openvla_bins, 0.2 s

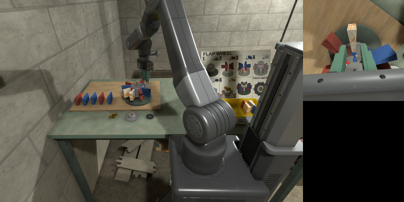R -35 -134 1009, 3 84 54, 57 43 -70, 25. Base. Camera 558, -3 -84 -54

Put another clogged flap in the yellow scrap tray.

128 138 134 128 128 128 58 128 128 128
